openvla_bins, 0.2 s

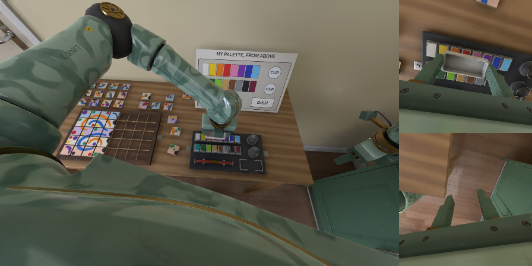R 492 84 494, 1 47 88, 93 -33 16, 44. L 65 1 582, 1 34 94, 100 8 -3, 79. Base. Camera 583, 0 -47 -88

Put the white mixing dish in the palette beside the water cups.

128 128 128 128 128 128 102 164 156 113 128 128 126 160 128 128 128
